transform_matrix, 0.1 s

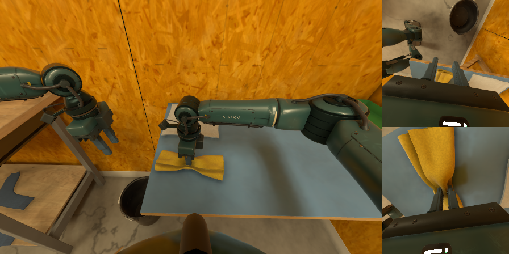R 438 15 822, 0 0 -100, 99 -12 0, 12. L 415 252 915, 1 -15 -99, 100 -1 1, 36. Base. Camera 114 2 1250, 76 2 -65, 2 -100 0
right matrix: 0.124 0.992 -0.001 0.438 0.992 -0.124 -0.003 0.015 -0.003 -0.001 -1.000 0.822; gripper: 0.012
left matrix: 0.013 1.000 0.006 0.415 0.989 -0.012 -0.148 0.252 -0.148 0.008 -0.989 0.915; gripper: 0.036
base: 0.000 0.000 0.000

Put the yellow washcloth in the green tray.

right matrix: 0.123 0.992 0.002 0.438 0.992 -0.123 -0.003 0.015 -0.002 0.002 -1.000 0.820; gripper: 0.007
left matrix: 0.013 1.000 0.005 0.416 0.989 -0.012 -0.148 0.252 -0.148 0.007 -0.989 0.915
